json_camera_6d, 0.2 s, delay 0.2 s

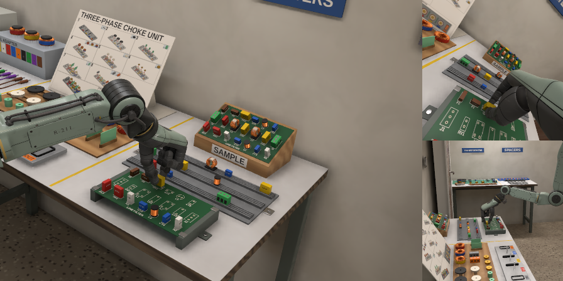R -121 83 1078, -8 88 47, 65 -31 69, 0, tips 20 43 148, 22 69 150, 8 54 76, -14 52 67. Base. Camera 628, 12 -89 -45
{"arm": {"position": [-0.121, 0.083, 1.078], "rotation": [-0.756, -0.361, 0.546, 0.650, -0.315, 0.692], "gripper": 0.000, "thumb": [0.020, 0.043, 0.148], "index": [0.022, 0.069, 0.150], "middle": [0.008, 0.054, 0.076], "ring": [-0.014, 0.052, 0.067]}, "base": [0.000, 0.000, 0.000]}

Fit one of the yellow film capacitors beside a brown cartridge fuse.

{"arm": {"position": [-0.122, 0.089, 1.081], "rotation": [-0.756, -0.361, 0.546, 0.650, -0.315, 0.691], "gripper": 0.001, "thumb": [0.021, 0.043, 0.148], "index": [0.022, 0.068, 0.150], "middle": [0.008, 0.054, 0.076], "ring": [-0.014, 0.052, 0.067]}, "base": [0.000, 0.000, 0.000]}
